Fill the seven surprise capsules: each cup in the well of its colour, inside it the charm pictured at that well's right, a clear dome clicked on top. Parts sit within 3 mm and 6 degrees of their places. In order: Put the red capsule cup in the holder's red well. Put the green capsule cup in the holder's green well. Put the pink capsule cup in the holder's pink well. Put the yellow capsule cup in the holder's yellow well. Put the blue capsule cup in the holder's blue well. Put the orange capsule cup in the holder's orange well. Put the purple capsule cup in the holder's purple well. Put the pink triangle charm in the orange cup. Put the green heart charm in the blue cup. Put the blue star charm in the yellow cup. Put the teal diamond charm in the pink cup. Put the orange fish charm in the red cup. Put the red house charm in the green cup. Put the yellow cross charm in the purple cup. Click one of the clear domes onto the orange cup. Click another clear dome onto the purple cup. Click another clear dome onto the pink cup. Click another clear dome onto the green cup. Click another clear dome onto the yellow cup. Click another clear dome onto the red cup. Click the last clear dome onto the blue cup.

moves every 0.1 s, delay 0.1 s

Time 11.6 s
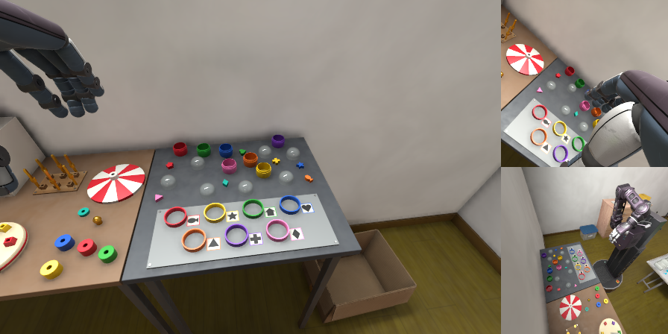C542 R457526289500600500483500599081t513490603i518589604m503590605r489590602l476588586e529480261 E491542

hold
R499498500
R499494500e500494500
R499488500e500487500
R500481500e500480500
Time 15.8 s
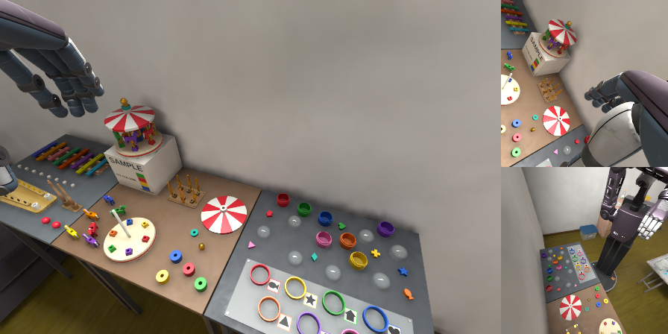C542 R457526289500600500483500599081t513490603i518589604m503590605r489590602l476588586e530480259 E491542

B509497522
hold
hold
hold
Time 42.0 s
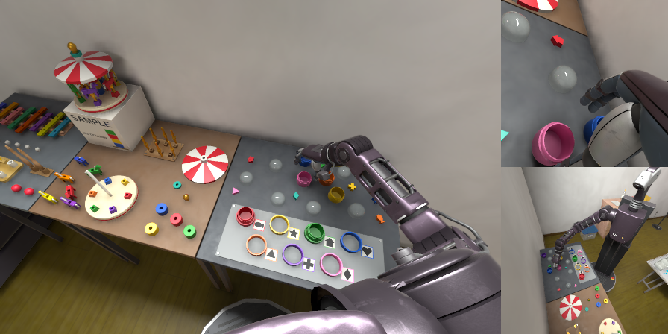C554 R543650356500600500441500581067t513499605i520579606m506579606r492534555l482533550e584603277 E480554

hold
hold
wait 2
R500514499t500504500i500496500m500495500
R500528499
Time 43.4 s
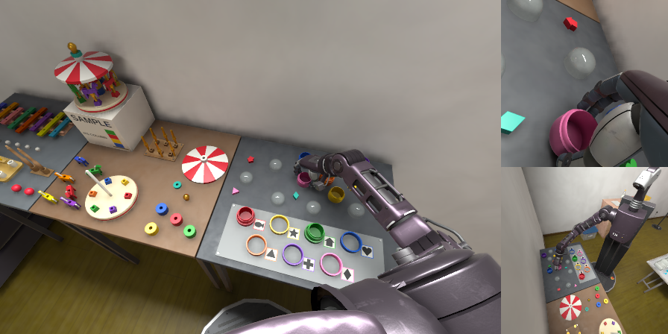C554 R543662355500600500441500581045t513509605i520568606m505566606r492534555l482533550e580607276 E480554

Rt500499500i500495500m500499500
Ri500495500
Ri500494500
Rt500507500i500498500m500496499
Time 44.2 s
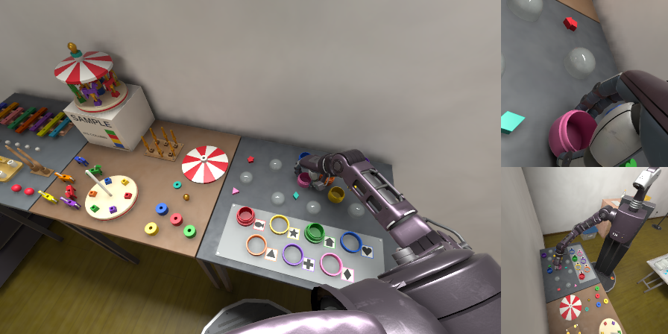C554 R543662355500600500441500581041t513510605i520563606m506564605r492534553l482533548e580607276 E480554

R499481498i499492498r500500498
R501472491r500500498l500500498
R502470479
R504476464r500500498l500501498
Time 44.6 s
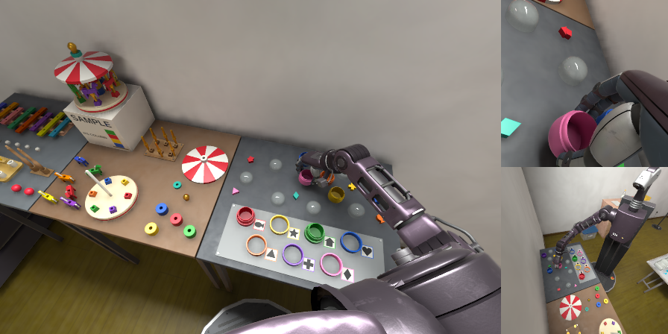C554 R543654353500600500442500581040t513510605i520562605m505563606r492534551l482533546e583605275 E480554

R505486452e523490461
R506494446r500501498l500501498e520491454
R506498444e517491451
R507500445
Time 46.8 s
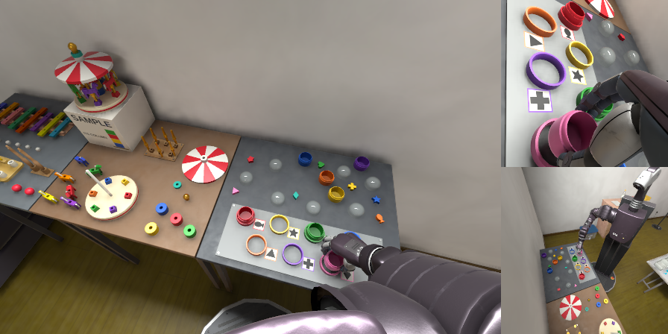C554 R552654290500600500441500581040t513510604i520562605m506563605r491536547l481536543e595586218 E480554

R499508500503500498500
R498516499505500497500
R498518499504500498500
R499514500
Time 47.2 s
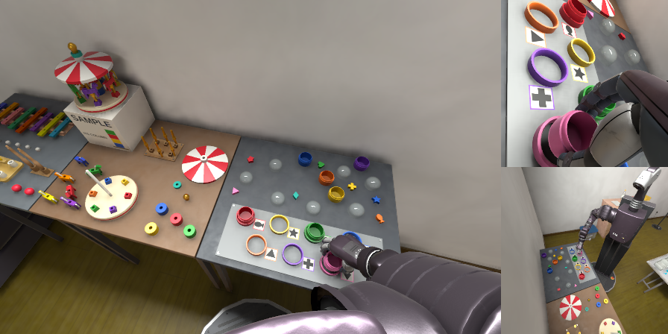C554 R552657290502600503441499581040t513510604i520562605m506563605r491536547l481536543e593588216 E480554

R500508501
hold
hold
hold
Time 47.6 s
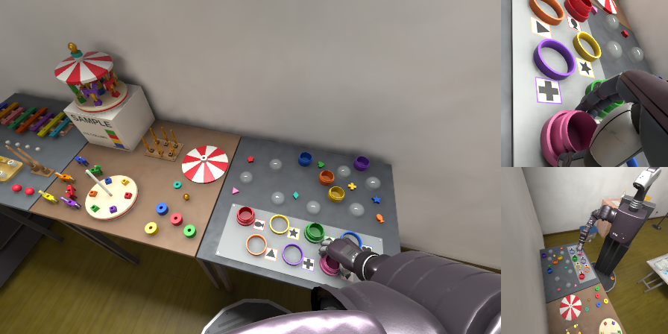C554 R552661290502600504441498581040t512509604i520562605m506563605r491536547l481536543e592590216 E480554

Rt500509500i500497500m500496499
R499498501t501500500i500499500m500499500
Rt500498500i500502500m500502500
Rt500496500i500504500m500504500
R499500500t500492500i500513500m500513500r500500501l500500501
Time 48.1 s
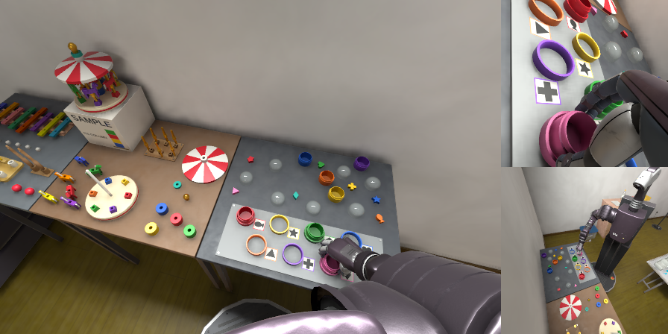C554 R552660290502600504441498581043t513507604i520563605m506564606r491536547l481536543e592590216 E480554

Rt500493500i500511500m500511500r500498505l500498504
Rt500499500m499507500r500499504l500499503
Rr500498504l501498504
R499494501500502500500t500498500i500504500m499504500r500499504l500500502
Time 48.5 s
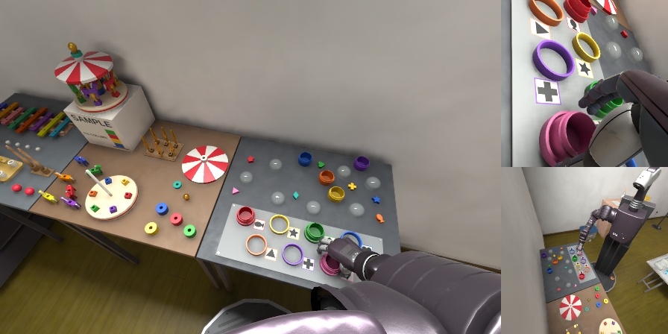C554 R552660290502600504441498581062t513501605i520575605m506575606r491535550l481534545e592590216 E480554

R499482502500504500500t500497500i500504500r500499504l500500502
R501474507500508500500r500500503l500500501
R503473514500513500500l500500501
R505478523499517501500
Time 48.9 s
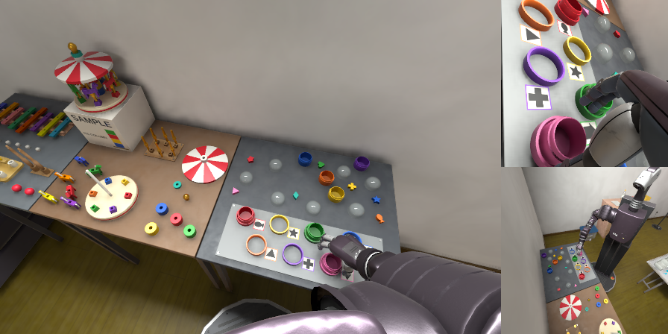C554 R552654291502600504446498584067t513499605i520579605m505579606r492533555l481534548e591589214 E480554

R506486529499519501500e480529507
R508493533500520501500l501500501
R509497535500520500500l501499502
R509499535500519500500l501499501
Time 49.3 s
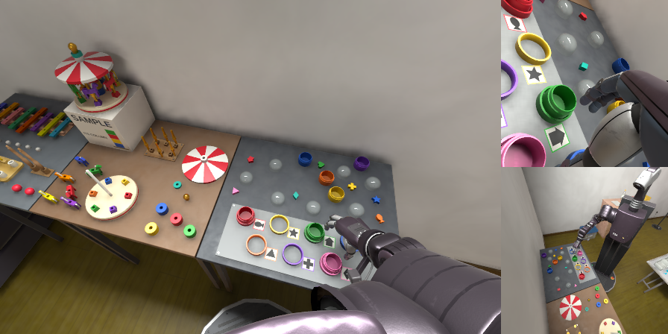C554 R555648301502600503468498595067t513499605i520579605m505579606r492534555l481534549e584599216 E480554

R509500535499519500500
R509500535499519501500
R509500535500519501500
R509499535500519500500
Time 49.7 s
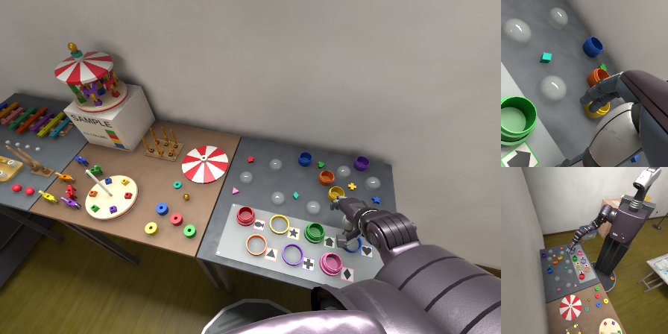C554 R559648315501600501493499600067t513499605i520579605m505579606r492534555l482533550e576611226 E480554

R508500534500519500500
R508500535499520500500
R508501534500519500500
R509502534500518500500
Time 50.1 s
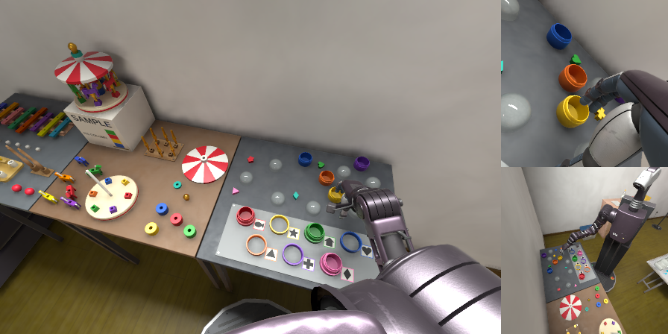C554 R563648328501600501520499598067t513499605i520579605m505579606r492534555l482533550e569618240 E480554

R508505532500516500500
R506505524500511500500
R503503512500506500500
R500500503
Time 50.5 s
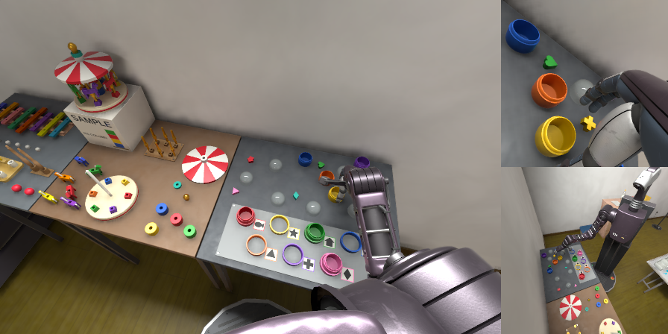C554 R566650340500600500540500592067t513499605i520579605m505579606r492534555l482533550e563622253 E480554

hold
hold
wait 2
R500500499
hold
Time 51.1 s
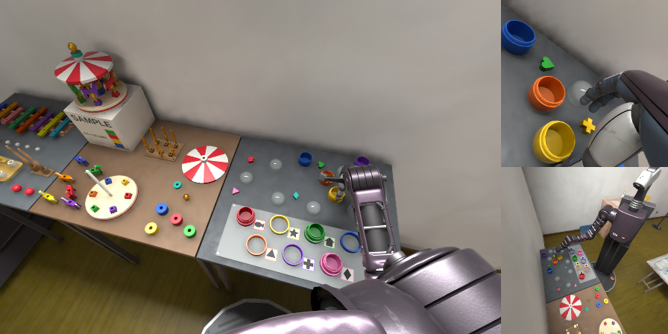C554 R566650341500600500542500591067t513499605i520579605m505579606r492534555l482533550e562622254 E480554

hold
hold
R500515500t500505500i500496500m500495500
R500528501
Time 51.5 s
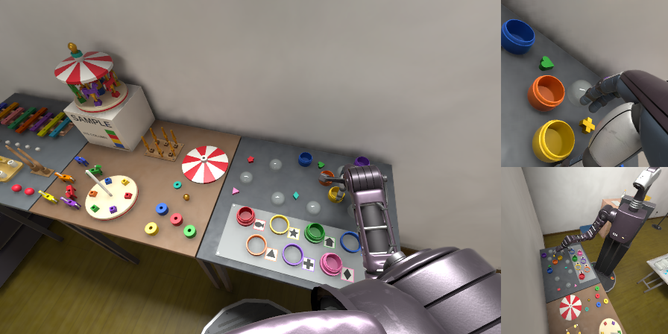C554 R566650341500600500541500591067t513499605i520579605m505579606r492534555l482533550e562622254 E480554

R500533500t500505500i500496500
R500525500t500505500i500496500m500495500
R499514499i500496500m500495500
Rt500504500i500496500m500495500
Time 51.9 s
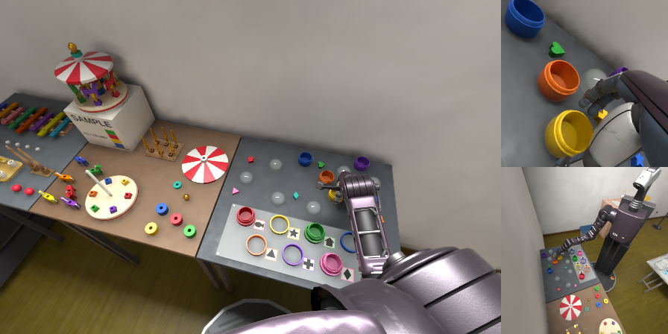C554 R567661341500600500541500591056t513505605i520574605m505574606r492534555l482533550e560623252 E480554

R499500500t500504500i500495500m500495500
Rt500504500i500495500m500495500
Rt500504500i500495500m500495500
Rt500504500i500495500m500494500
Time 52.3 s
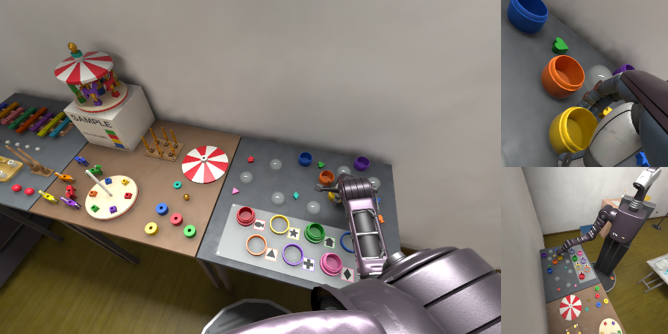C554 R567662341500600500541500591045t513510605i520568605m505567606r492534555l482533550e560623252 E480554

Rt500499500i500495500m500500499
Rt500504500i500499500m500498499
Rt500511499i500497500m500496499r500500498l500500499
Rt501517498i499495499m500493498l500500498
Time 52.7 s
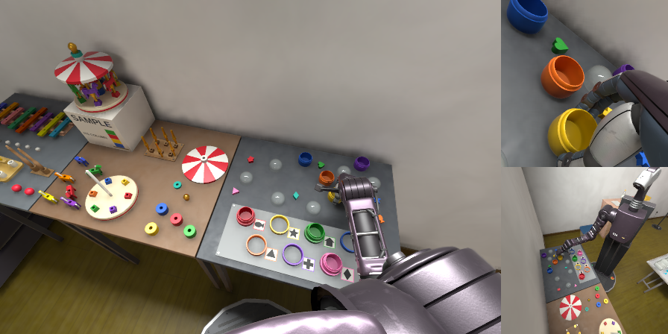C554 R567662341500600500541500591043t513509605i520565606m505565605r492534555l482533550e560623252 E480554

Rt501516498i499493499m500492498r500500497
Rt501516498i499491499m500490498l501500498
Rr500500498l501501498
R498493499500499500500t501514498i499493499m500492498r500500498
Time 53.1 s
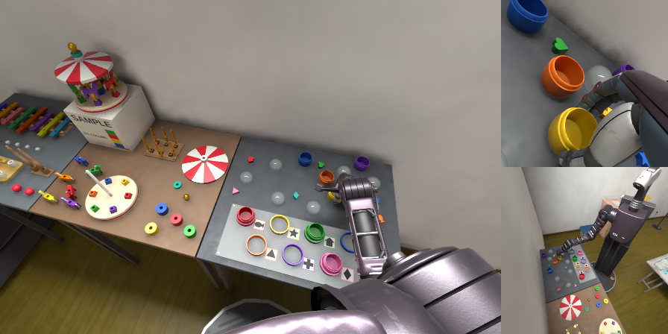C554 R567662341500600500541500591041t513511605i520565606m505564605r492533552l482533547e560623252 E480554

R497481499500497500500t500512499i500495499m500494499r500500498l500500498
R490473495500493500500r500500498l500500498
R478473489500487500500r500500498
R467480483500482500500r500501498l500500498
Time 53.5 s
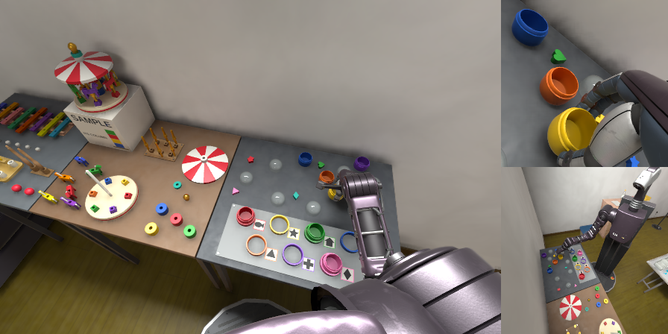C554 R564655340500600500536500593041t513511605i520565605m505564606r492533550l482534545e562622252 E480554

R460489480500480500500t501514498i499494499m500493498l500501498
R457496478500480500500t501516498i499493499m500492498r500501499
R456500477499480500500t501517497i499492499m500491497r500501499
R457500478499480500500
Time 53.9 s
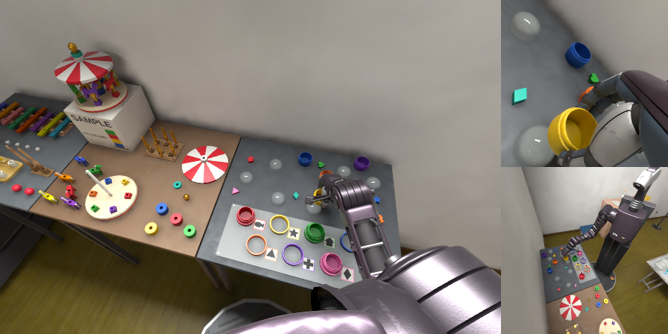C554 R549651332501600500510499599041t513511605i520565605m505564606r492534548l482535543e564621246 E480554

R457500478500480501500
R457501478500480501500m500492498r499501499
R457503478500480500500
R460505480500482500500t501515498i499493499
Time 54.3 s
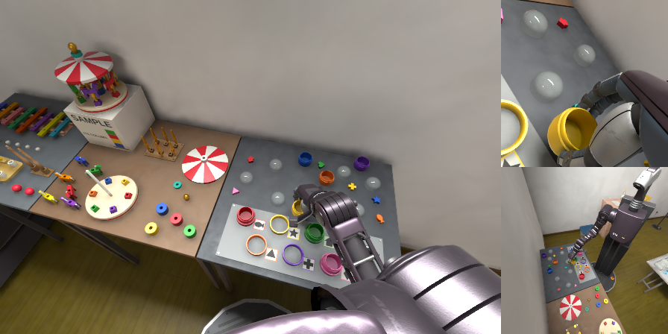C554 R533651323500600500483500599040t513511605i520565605m505564605r491535547l482535543e564621241 E480554

R465508483500485500500t501513498i499494499m500493498
R475509488499490501500t501515498i499493499
R487506494499495501500t500512498i499495499m500494498
Rm500494499
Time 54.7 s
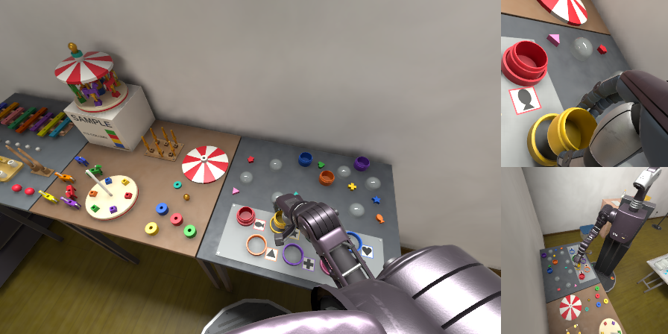C554 R521654317500600500465500594041t513511605i520565605m505564605r491536547l482535543e563621239 E480554

hold
Rt500512499
R499501500
R499508500
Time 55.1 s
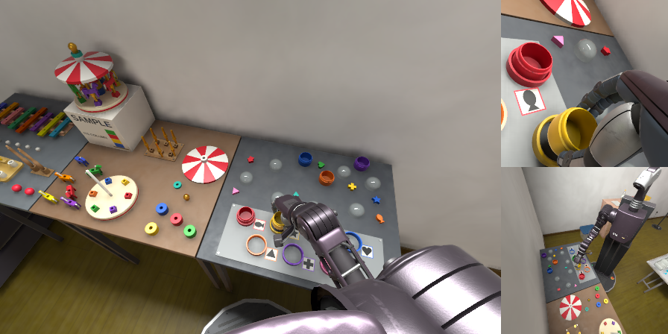C554 R521654317500600500465500594041t513511604i520565605m505564605r491536547l482535543e563621239 E480554

R500515501
R500517501
R499514500
R499508500
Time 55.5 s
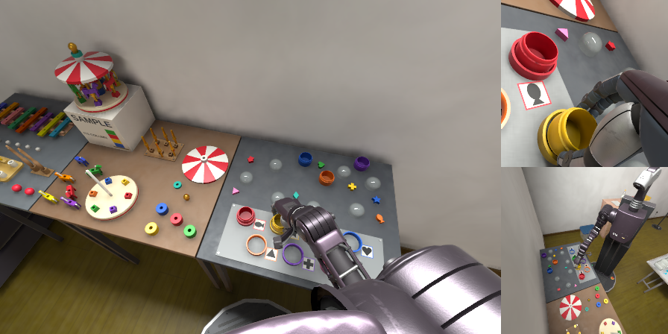C554 R521659317500600500465500594041t513511605i520565605m505564605r491536547l482535543e563621238 E480554

hold
hold
R499499500t500509499i500496500m500495499
R499498500t500503500i500499500m500498500
Rt500499500i500501500m500501500
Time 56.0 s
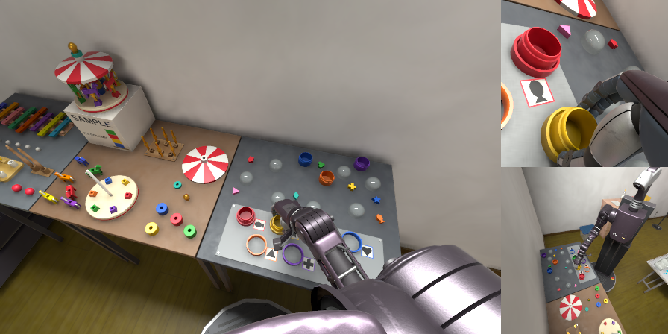C554 R521661317500600500465500594041t513511605i520565605m505564606r491536547l482535543e562621238 E480554

Rt500497500i500503500m500503500
Rt500495500i500505500m500505500
Rt500492500i500509500m500511500r500500503l500500502
Rt500495500i500507500m500508500r500499503l500499503
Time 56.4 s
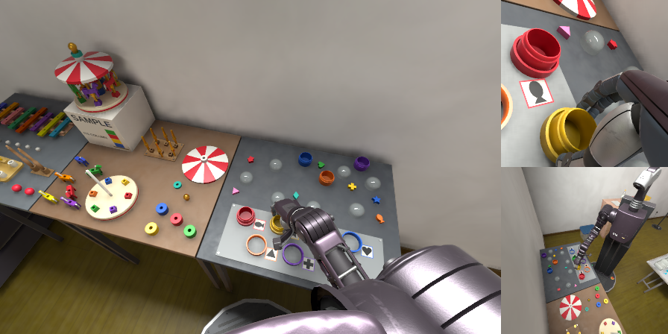C554 R521660317500600500465500594047t513508605i520568605m505567606r491536547l482535543e562621238 E480554

Rm500505499r500498506l501498505
R499492501t500496500i500505500m500505499r500500503l500499503
R500479502r500500503l500500503
R505471512500499499500l500500501
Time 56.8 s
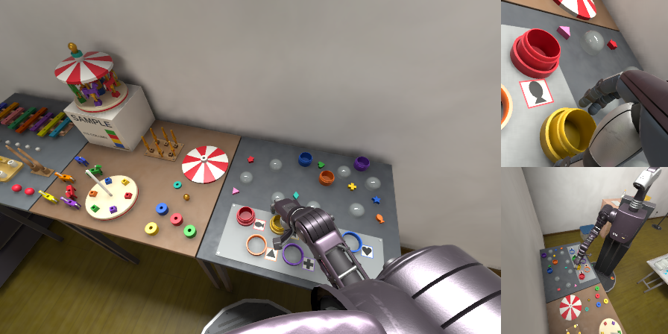C554 R521659317500600500465500594062t513502605i520576605m505576605r491534552l482533547e562621238 E480554

R511471527500498499500r500499503l501499502
R518478542500498500500r500500502l501500501
R522488551500498500500r500500501l501500501
R523495554500498500500l500500501
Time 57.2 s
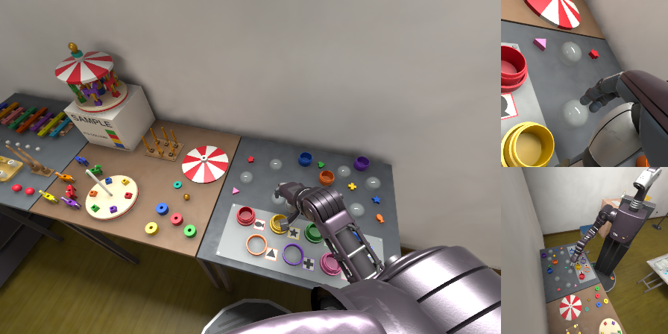C554 R525649327500600500463500593068t513499605i520579605m505579605r491534555l482533549e566620249 E480554

R524498556501497500500
R524499556
R524500555500498500500
R524500554500498499500
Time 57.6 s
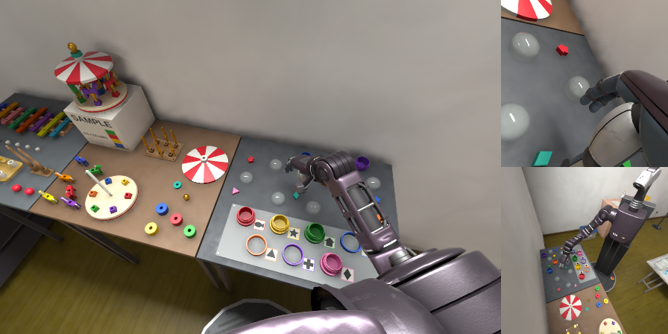C554 R534648348500600500460500592068t513499605i520579605m505579605r491534555l482533550e570616267 E480554

R523500554501498499500
R521502549501498500500
R518504542501498500500
R512505528
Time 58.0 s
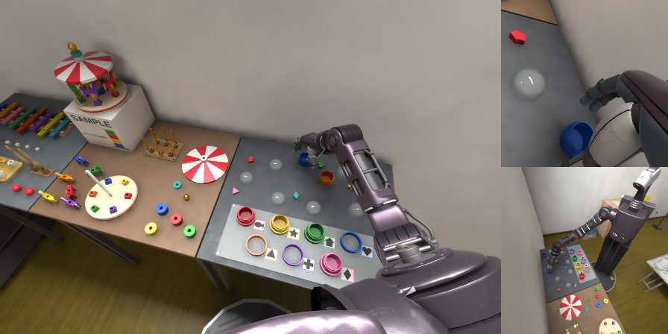C554 R543648369500600500458500591068t513499605i520579605m505579605r491534555l482533550e570610284 E480554

R506503513
hold
hold
hold
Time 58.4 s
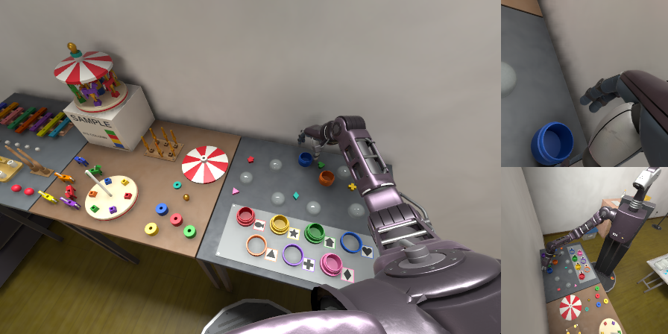C554 R547650376500600500456500590068t513499605i520579605m505579605r491534555l482533550e568607290 E480554

hold
hold
R499514500t500504500i500496500m500495500
R499528500
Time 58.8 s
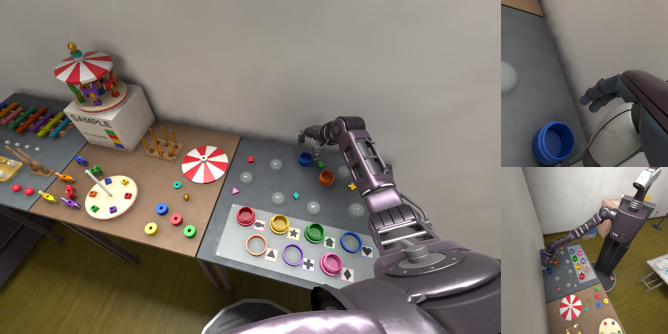C554 R547650376500600500456500590067t513499605i520579605m505579605r491534555l482533550e568607290 E480554

R499533499t500504500i500496500m500495500
R500525499t500504500i500496500m500495500
R500513499t500504500i500496500m500495500
Rt500504500i500496500m500495500
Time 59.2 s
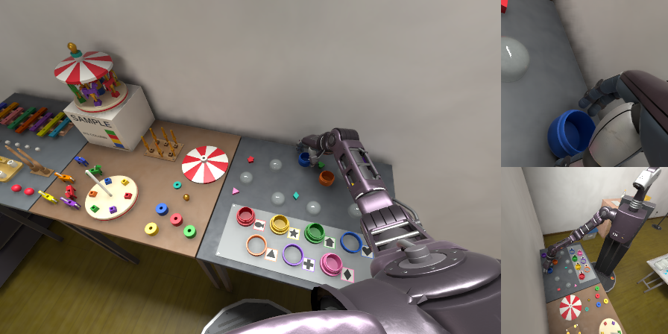C554 R547661376500600500456500590056t513504605i520573605m505572605r491534555l482533550e565609290 E480554

R499500500t499504500i500495500m500495500
Rt499504500m500495500
Rt500504500i500495500m500495500
R499499499t500504500i500495500m500495500
